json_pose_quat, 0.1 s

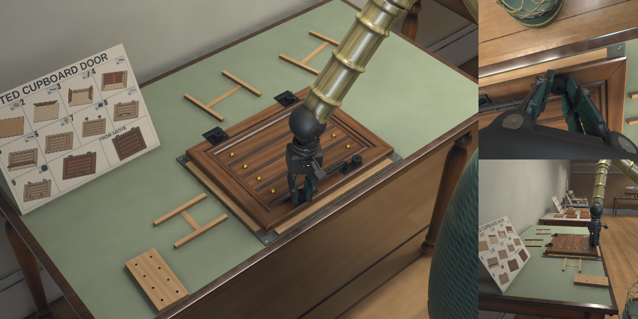R 565 94 61, 0 0 -100, 49 87 0, 24. Base. Camera -282 962 1361, 56 -44 -70, -61 -79 1
{"arm": {"position": [0.565, 0.094, 0.061], "rotation": [0.002, -0.256, -0.967, 0.000], "gripper": 0.024}, "base": [0.000, 0.000, 0.000]}

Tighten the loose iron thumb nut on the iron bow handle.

{"arm": {"rotation": [0.001, -0.255, -0.967, 0.000], "gripper": 0.015}, "base": [0.000, 0.000, -0.001]}
